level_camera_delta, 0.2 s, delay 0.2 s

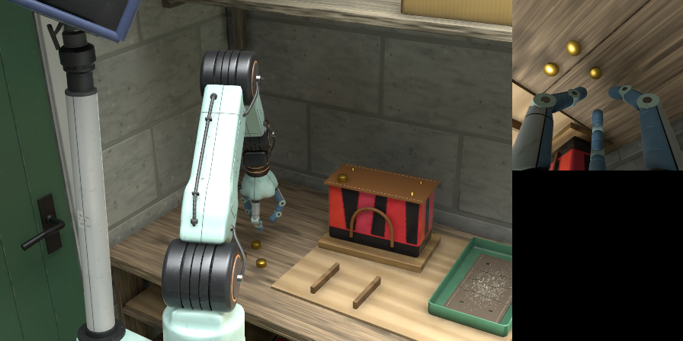R -29 910 1591, 3 99 14, 24 -14 96, 38, tips 0 -27 146, 24 14 147, -23 14 147. Base. Camera 990, -2 44 90, 100 5 0

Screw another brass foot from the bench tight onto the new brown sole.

R482526500496493502499t500500500i500500500m500500500
